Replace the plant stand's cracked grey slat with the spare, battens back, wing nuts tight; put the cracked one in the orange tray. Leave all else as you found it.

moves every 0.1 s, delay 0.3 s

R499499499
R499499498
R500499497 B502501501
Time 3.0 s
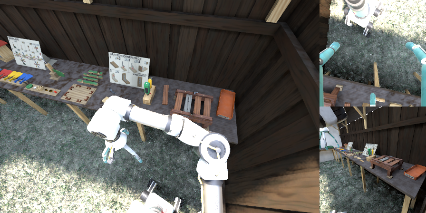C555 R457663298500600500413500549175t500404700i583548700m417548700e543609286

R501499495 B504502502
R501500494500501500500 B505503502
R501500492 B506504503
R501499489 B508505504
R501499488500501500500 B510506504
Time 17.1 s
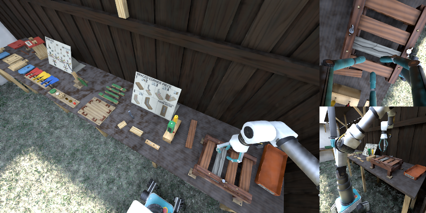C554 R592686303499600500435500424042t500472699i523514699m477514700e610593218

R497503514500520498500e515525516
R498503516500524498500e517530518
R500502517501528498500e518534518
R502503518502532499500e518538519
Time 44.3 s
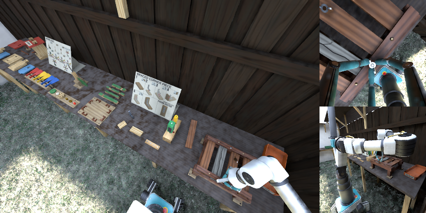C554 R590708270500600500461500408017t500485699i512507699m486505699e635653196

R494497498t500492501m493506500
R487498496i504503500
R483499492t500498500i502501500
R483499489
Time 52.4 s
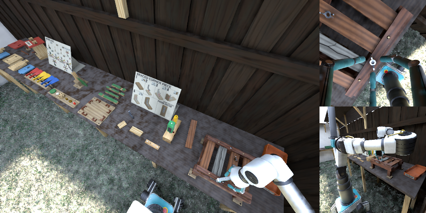C554 R589703270500600500451500413042t500472700i524513699m476514699e634652197

R499505500500513499500t500508500i493496500m507496500
R498503500501509500500t500512500i490494500m510494500
Rt500512500i490494500m510494500
R498500499500502500500t500503499i496498499m503498499
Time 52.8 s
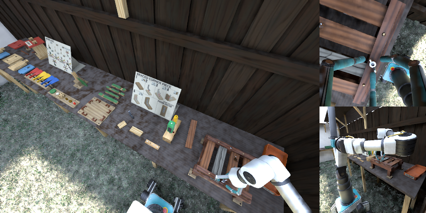C554 R589707270500600500434500425040t500474699i523513699m477513699e634653197

R498499499500501500500t500507498i491495497m509495497
R498499500500501500500t500508497i490494496m510494496
R499499500500501500500t500505499i494497499m506497499
Rt500505499i493496498m505498499
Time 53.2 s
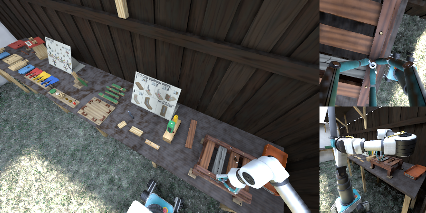C554 R589708270500600500429500429018t500485699i513507699m486508699e634653196

Ri491496497m507497498
R498499499500501500500t500506498i491495496m508496497
Rt500506498i490494496m509496497
R498499500500498500500
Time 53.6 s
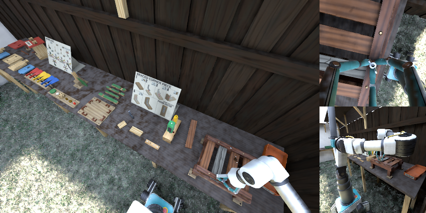C554 R589708270500600500429500430014t500487699i512506699m488506699e634653196

R499498500500479499500t500507498
R499498500500459499500e500499496
R498499500500444500500m510496497
R498499499500438500500i490493496m512498496
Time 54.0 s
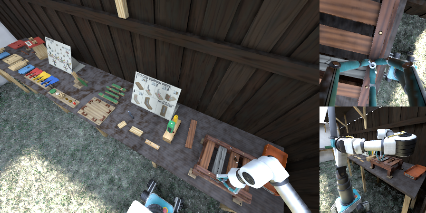C554 R589708270500600500433500426013t500487699i511506699m489506698e634653197

R498499499500437500500t500507498i490492496
R499498499500436500500
R499498500500436500500e500502496
R499499500500436500500t500508497m513498496
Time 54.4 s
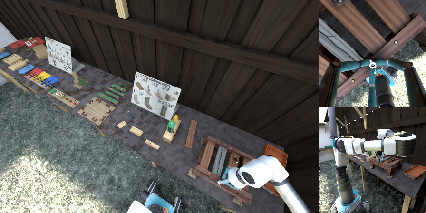C554 R589708270500600500496500400013t500488699i511507699m488505698e634654197

R499499500500436500500i489492496m513499496
R499499499500436500500e500501495
R499498500500436500500
R499498500500436500500
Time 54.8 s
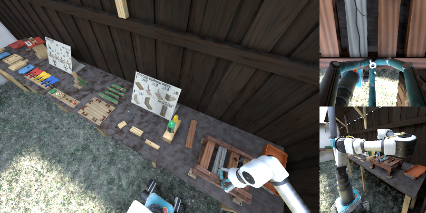C554 R589708271500600500566500425012t500488698i511507699m488505698e635654197

R499499500500436500500i488491495m515498496
R499499500500436500500t500508497
R499499500501436500500e499500496
R499499500500440500500m514499495
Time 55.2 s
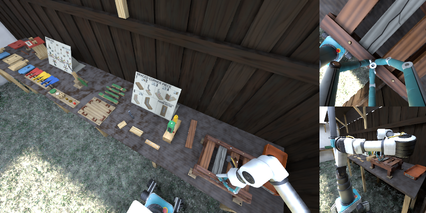C554 R589708270500600499600500492012t500488698i511506699m488505698e635655197

R499499500500458500500i486493494m513496495
R498499500500478500500
Ri485495495m511495496
hold
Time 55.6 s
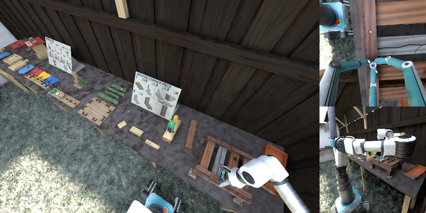C554 R590708270500600499582500557012t500488698i513504699m491508698e635655198

hold
hold
R499495500
R499491500
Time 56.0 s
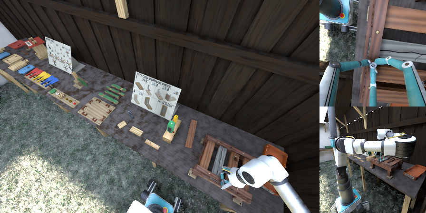C554 R589708270500600500578500562012t500488698i512505699m490507698e635655197

R499486500t500508498i484494494m512494496
R499484499500501500500
R503486497500505500500
R509491494500510500500
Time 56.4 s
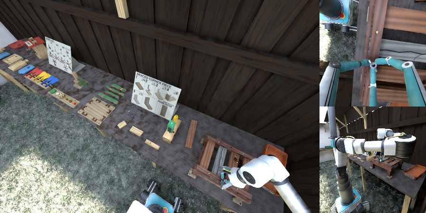C554 R589705270500600500578500562012t500489698i512506699m490507699e635654198

R517495490500518500500
R522497488500524500500
R523498495500527500500
R523499505500527500500
